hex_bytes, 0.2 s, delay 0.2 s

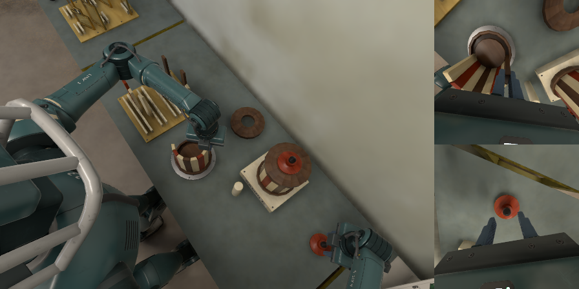R 368 797 -11, 0 100 0, -36 0 -93, 47. L -20 726 289, 0 100 -1, 99 0 -16, 9. Base. Camera 871, 2 93 38, 100 -2 0

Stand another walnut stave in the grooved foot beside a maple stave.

800800800800800800924800800800800800800C28800800800
